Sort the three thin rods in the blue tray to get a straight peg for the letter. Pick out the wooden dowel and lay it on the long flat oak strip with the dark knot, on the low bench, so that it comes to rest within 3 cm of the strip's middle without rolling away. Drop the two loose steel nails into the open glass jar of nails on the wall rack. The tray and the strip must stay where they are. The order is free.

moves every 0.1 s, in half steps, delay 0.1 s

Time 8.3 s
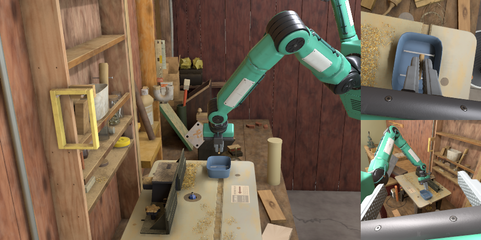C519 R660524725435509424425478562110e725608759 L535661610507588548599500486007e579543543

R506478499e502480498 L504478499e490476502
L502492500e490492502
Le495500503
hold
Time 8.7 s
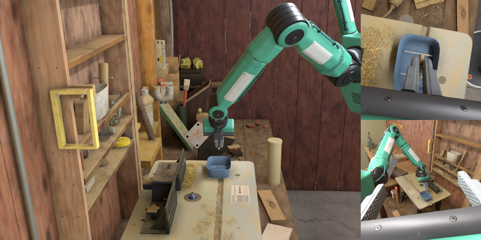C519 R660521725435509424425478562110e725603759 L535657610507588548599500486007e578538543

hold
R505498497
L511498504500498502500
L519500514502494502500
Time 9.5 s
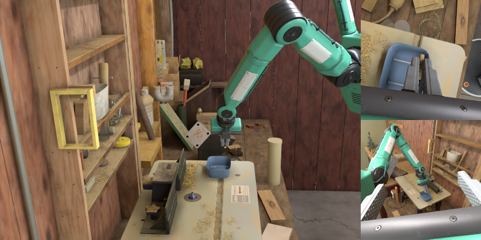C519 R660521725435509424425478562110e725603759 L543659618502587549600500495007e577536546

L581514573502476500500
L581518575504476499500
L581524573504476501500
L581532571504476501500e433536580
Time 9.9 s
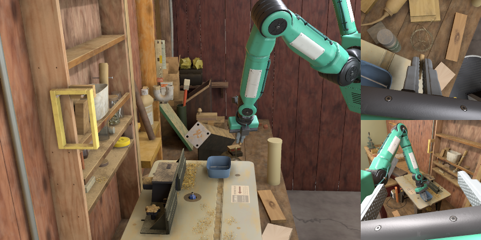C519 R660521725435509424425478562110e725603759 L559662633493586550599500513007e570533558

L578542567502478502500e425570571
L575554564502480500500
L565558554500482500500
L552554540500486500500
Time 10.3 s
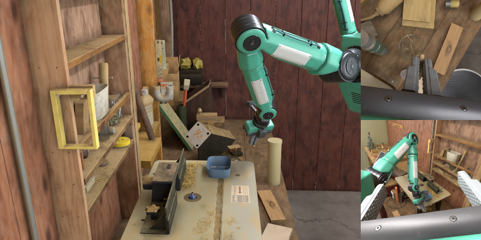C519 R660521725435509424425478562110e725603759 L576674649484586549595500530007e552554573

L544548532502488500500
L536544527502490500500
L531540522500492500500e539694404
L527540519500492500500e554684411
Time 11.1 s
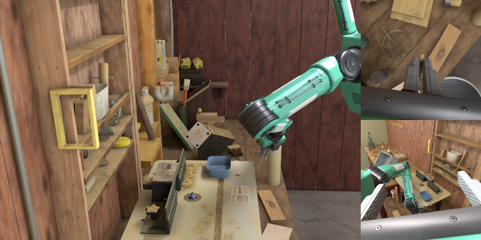C519 R660521725435509424425478562110e725603759 L588692659479586547591500542007e560611554

L546594535498488500500e578652520
L546596535498488500500e578630528
L544596534500488500500e576610531
L544596534500488498500e575598533
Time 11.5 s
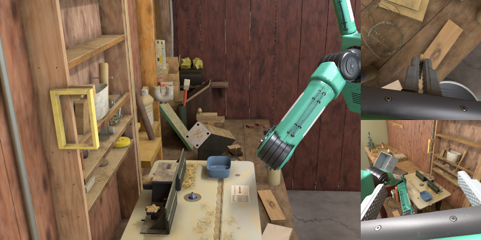C519 R660521725435509424425478562110e725603759 L597712667475587543587500550007e576642557

L542598534498488498500
L540594532498488500500
L537584529500490500500
L534572523500492500500
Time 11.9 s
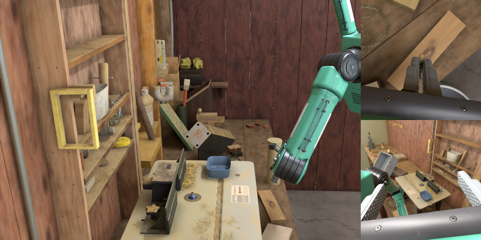C519 R660521725435509424425478562110e725603759 L605733674472587540582500557007e591661565

L524550517500494500500
L516532509
L507514505500498498500
L502504500
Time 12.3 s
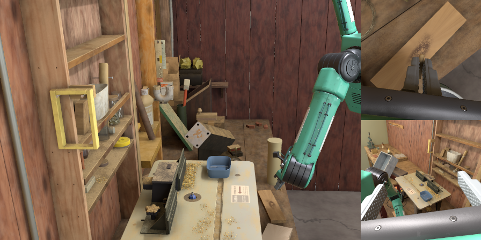C519 R660521725435509424425478562110e725603759 L609743678470587539580500560007e599668570

hold
hold
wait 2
L500500500
hold
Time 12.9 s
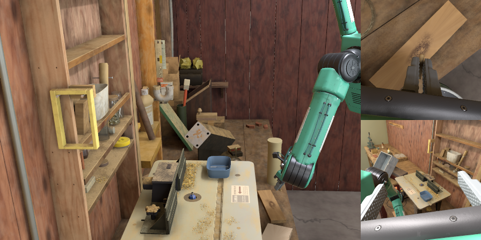C519 R660521725435509424425478562110e725603759 L609743678471588539580500560007e599668570

L500498498
hold
hold
hold
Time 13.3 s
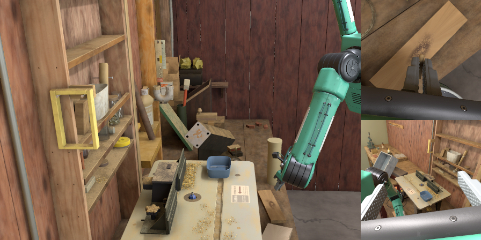C519 R660521725435509424425478562110e725603759 L609743678471588539580500560007e599668570

L497514505
L492530512e512512516
L486550519
L482566522
L481572525
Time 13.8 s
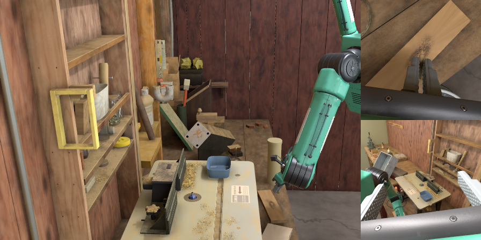C519 R660521725435509424425478562110e725603759 L607749680471588539580500560007e601670573

L483564524
L487546517
L493532508
L498522502
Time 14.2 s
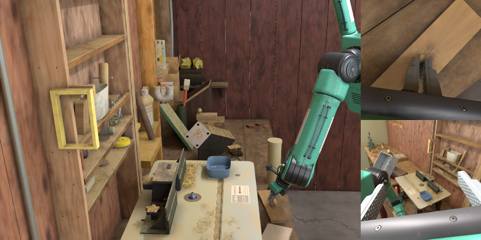C519 R660521725435509424425478562110e725603759 L604763685471588539580500560007e603673581

L502516500
L500508498
L500502498
hold
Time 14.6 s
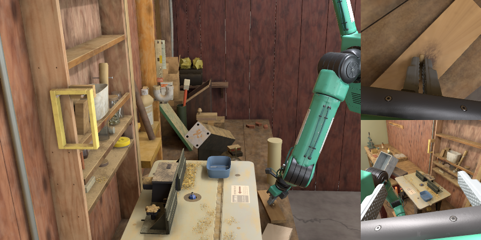C519 R660521725435509424425478562110e725603759 L603767685471588539580500560007e604674583

hold
L502502498
L502504498
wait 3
L502506498500500500515
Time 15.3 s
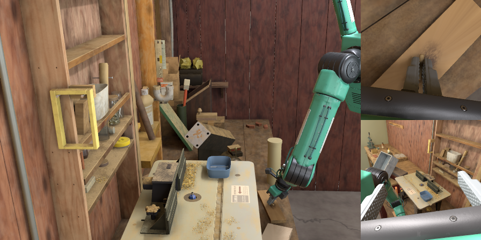C519 R660521725435509424425478562110e725603759 L603767686471587539580500560007e604674583

hold
L502504500
hold
L502494500
L502480500
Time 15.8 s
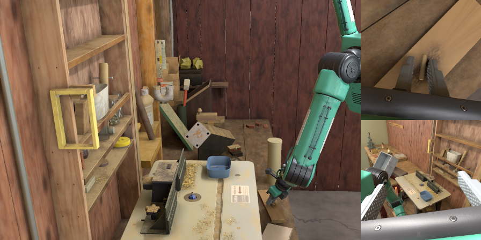C519 R660521725435509424425478562110e725603759 L603767685471587539580500560021e604674583

L497454497e491490486
L494426491500498500500
L486406484500494500500
L476398474500488502500
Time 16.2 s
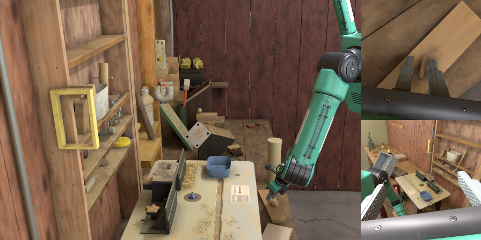C519 R660521725435509424425478562110e725603759 L602756684471587539579500561022e600671577

L469394468500486502500
L465392469500486500500e465466460
L464392467500486500500e466466464
L466392466500486502500e466464466
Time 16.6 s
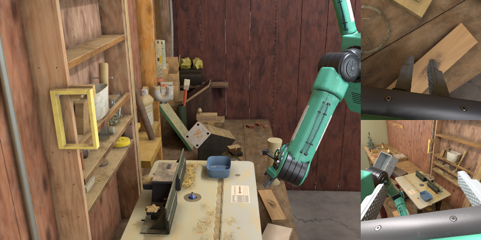C519 R660521725435509424425478562110e725603759 L596737679467587536574500567022e594665571

L466390466500486502500e465462471
L464390467500484500500
L464392467500484500500
L464392467500486502500
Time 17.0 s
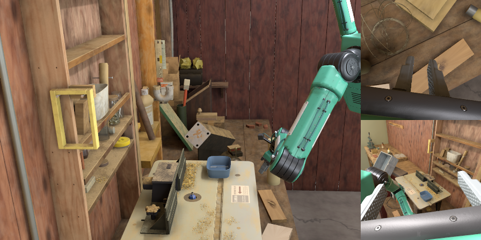C519 R660521725435509424425478562110e725603759 L589714672463587533566500575022e587657563

L463394463500486502500e463454479
L461394459500484500500e465452479
L458400456500482500500e462444477
L453404453500482500500e460430474
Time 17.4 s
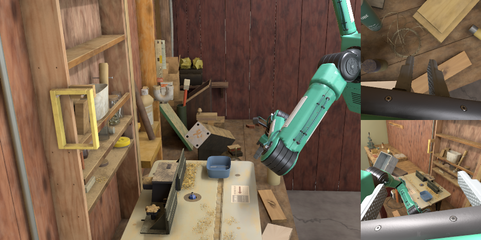C519 R660521725435509424425478562110e725603759 L581692664460587529558500581022e579646558

L446412446498482500503e462418465
L438418440498480500500e472412455
L435430434500480498500e494422444
L430444431500480498500e523454438
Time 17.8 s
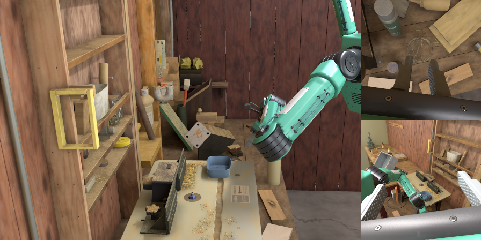C519 R660521725435509424425478562110e725603759 L569674653457587523547500588025e571629550

L425460426500478498500e548486439
L419476419499478496500e564506443
L415488416497478497504e561512452
L415496416497478497500
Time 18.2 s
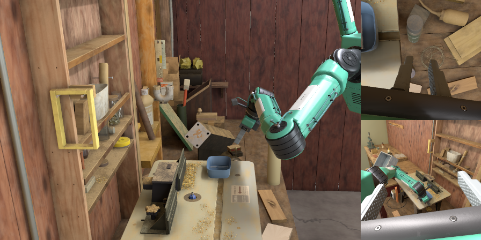C519 R660521725435509424425478562110e725603759 L553665638457589516533499594025e581624536

L420500423497478497503
L430500431498482498500
L445498444500486498500
L463498459500490498500
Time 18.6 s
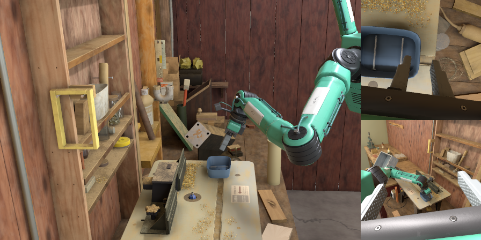C519 R659521725435509424425478562110e725603759 L536665622458590508519500598030e590626530

L479498478500494500500
hold
L502498498
hold
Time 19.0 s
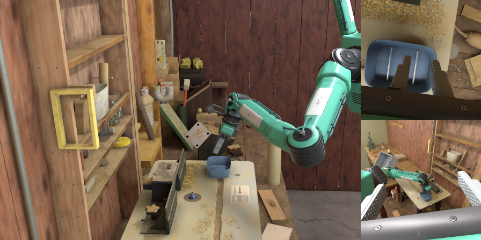C519 R660521725435509424425478562110e725603759 L531665616458591507514500599030e592626529

hold
hold
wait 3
L502512498500498500485
L499528496
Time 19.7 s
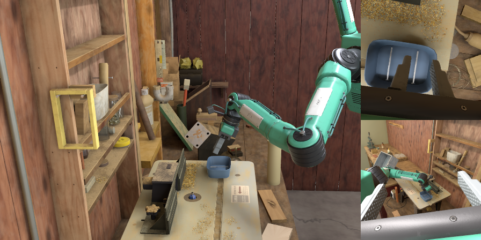C519 R660521725435509424425478562110e725603759 L531665616458591506514500599030e592626529

L499548494500498500500
L499560494
L501556496
L502542498
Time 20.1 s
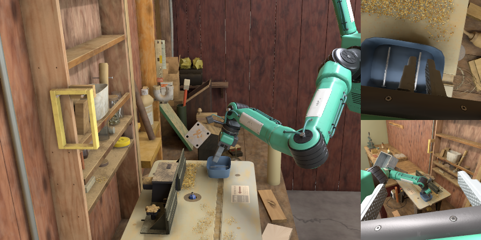C519 R660521725435509424425478562110e725603759 L530677615458591506513500599015e594628529

L502528500
L502520500
hold
L504506499
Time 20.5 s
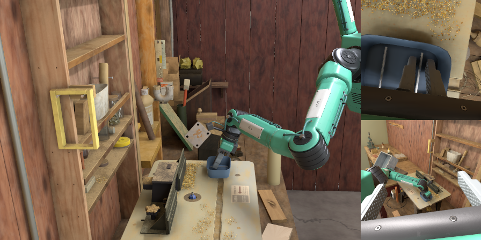C519 R660521725435509424425478562110e725603759 L530681615458590506513500599015e594629529

hold
hold
L503500497
L503496497
hold
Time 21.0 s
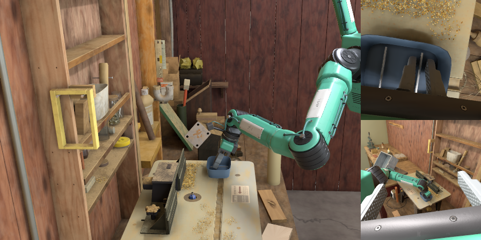C519 R660521725435509424425478562110e725603759 L530681615458591506513500599015e594629529

L504494499
L504494499500498500485
hold
L502498500
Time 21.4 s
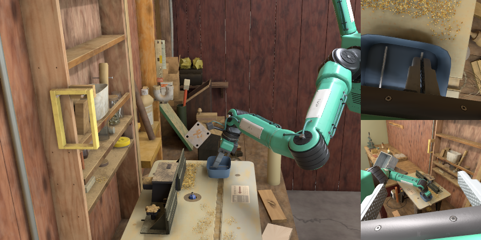C519 R660521725435509424425478562110e725603759 L530681615458591506512500599003e594629529

hold
L502496500
L504482499
L504464499
L504444499e492494502
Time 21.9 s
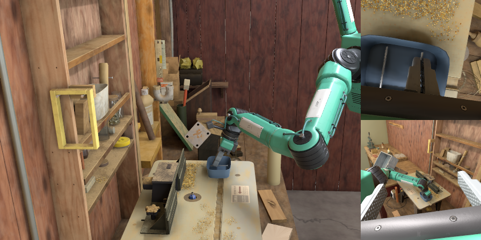C519 R660521725435509424425478562110e725603759 L530678615458591505512500599003e594628529

L502432500
L502440500
L502458500
L504478499
